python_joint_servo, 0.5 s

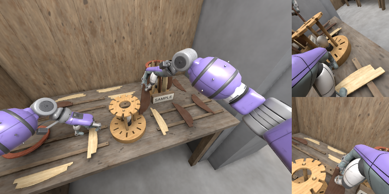R joints 86 32 -56 88 72 -61 27, 589 -23 247, -9 39 -92, 89 44 10, 1, tips 15 38 124, 24 55 125, 6 54 125, -10 42 56. L joints 59 58 -48 88 98 -65 -62, 468 261 66, 0 -1 -100, -26 97 -1, 33, tips 15 -14 110, 15 -80 110, 6 -44 74, -10 -40 66. Torso joints 478. Base. Camera 147 -4 558, 76 -4 -64, -5 -100 0
right.servo_j([1.504, 0.560, -0.986, 1.534, 1.252, -1.061, 0.463])
right.gripper.move(0.001)
right.move_thumb(0.015, 0.038, 0.124)
right.move_index(0.024, 0.055, 0.125)
right.move_middle(0.006, 0.054, 0.125)
right.move_ring(-0.010, 0.042, 0.056)
left.servo_j([1.025, 1.010, -0.834, 1.533, 1.715, -1.131, -1.088])
left.gripper.move(0.033)
left.move_thumb(0.015, -0.014, 0.110)
left.move_index(0.015, -0.080, 0.110)
left.move_middle(0.006, -0.044, 0.074)
left.move_ring(-0.010, -0.040, 0.066)
torso.move(0.478)
base.move(0.000, 0.000, 0.000)

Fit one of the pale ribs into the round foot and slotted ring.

right.servo_j([1.502, 0.540, -0.990, 1.507, 1.268, -1.056, 0.423])
right.gripper.move(0.000)
right.move_thumb(0.016, 0.051, 0.120)
right.move_index(0.022, 0.049, 0.123)
right.move_middle(0.006, 0.048, 0.122)
left.servo_j([1.017, 0.994, -0.838, 1.509, 1.708, -1.123, -1.106])
left.gripper.move(0.034)
left.move_thumb(0.015, -0.013, 0.109)
left.move_index(0.015, -0.081, 0.110)
left.move_middle(0.006, -0.043, 0.073)
left.move_ring(-0.010, -0.041, 0.065)
